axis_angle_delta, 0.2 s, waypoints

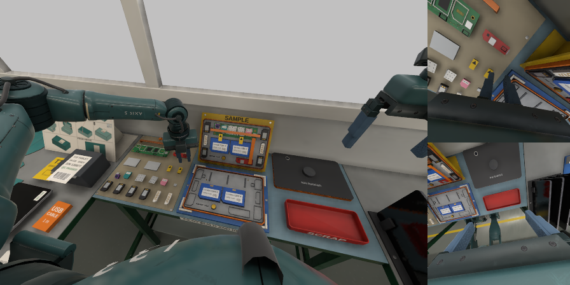R 386 -255 1058, 0 0 -100, 0 -100 0, 110. L 473 208 810, 0 0 -100, 38 -93 0, 22. Base. Head 12 43. Camera 110 17 1267, 71 15 -69, 21 -98 0

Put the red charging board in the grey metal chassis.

right position: 0.0 0.0 0.0
left position: 3.2 3.4 -0.3; rotation: 0.04 -0.03 -1.00 15.0
base: 0.0 0.0 0.0
